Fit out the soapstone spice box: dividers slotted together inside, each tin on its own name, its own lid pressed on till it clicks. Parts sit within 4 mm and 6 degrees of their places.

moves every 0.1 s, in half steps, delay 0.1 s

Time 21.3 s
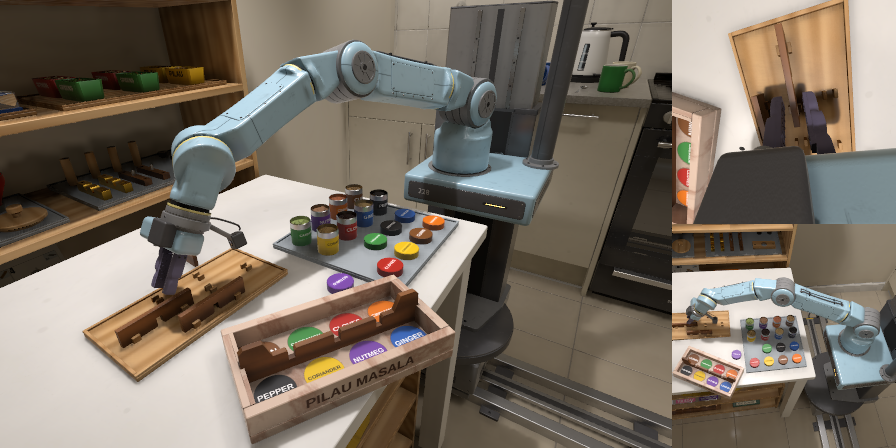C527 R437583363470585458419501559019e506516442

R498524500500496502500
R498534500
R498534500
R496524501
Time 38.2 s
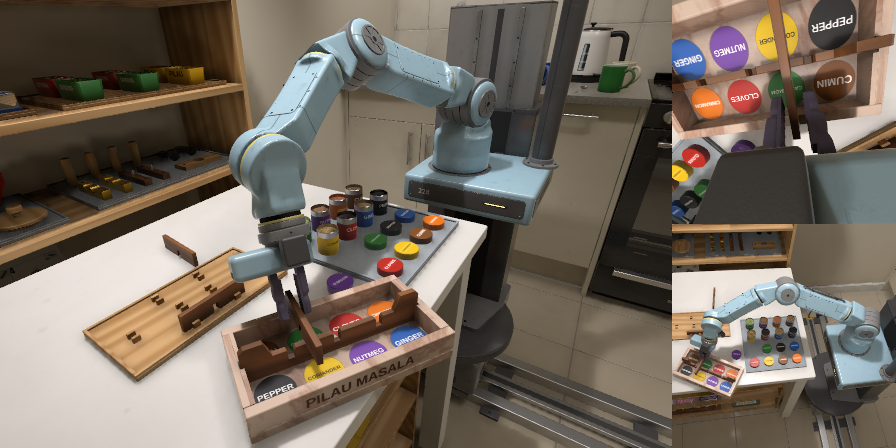C527 R489583349519590460410500456020e510508440

hold
hold
hold
hold
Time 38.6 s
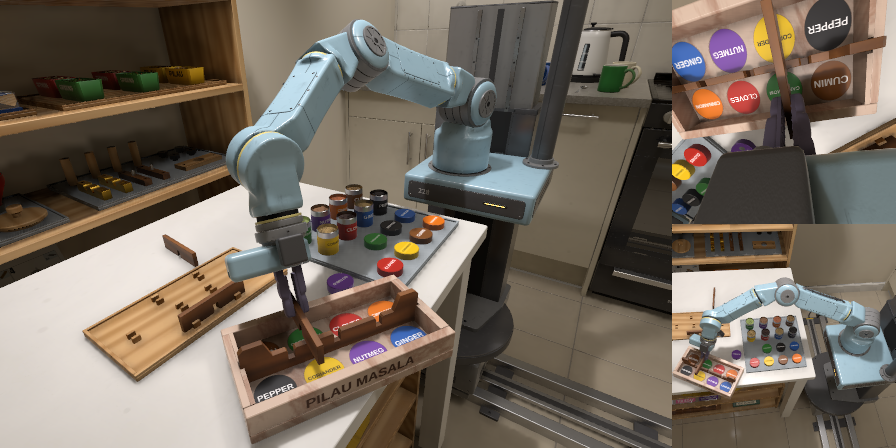C527 R488582349519590461410500457007e511509439

hold
hold
R500496500
R500494498
R494486493
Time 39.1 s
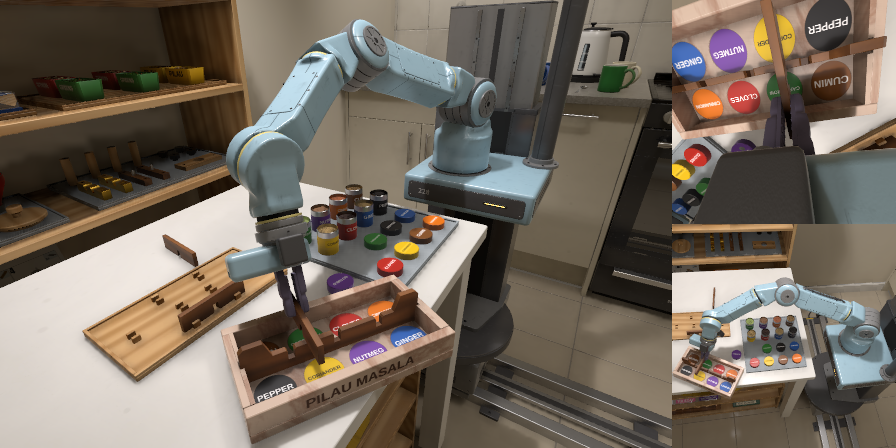C527 R488582349519590461410500457007e511509439

R490484486498500499500
R486490479493500496500
R483498473490498494500
R485502481
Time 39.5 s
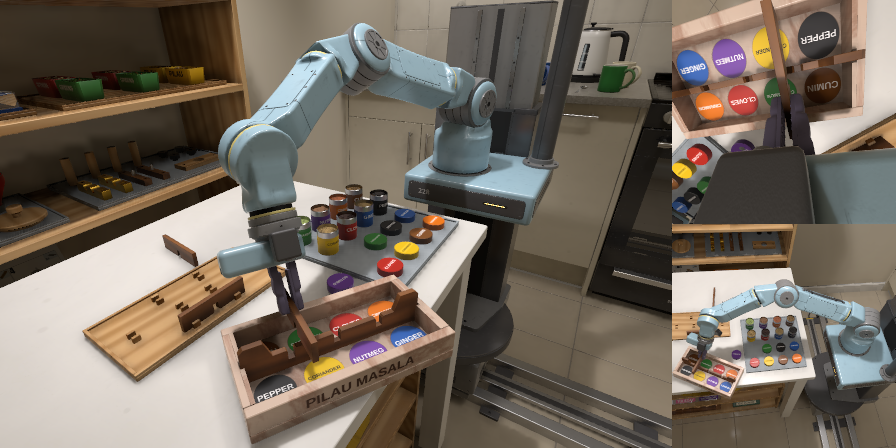C527 R487579346520589459410501457007e511511438

R493502489498500499500
hold
R500500498498500500500
hold
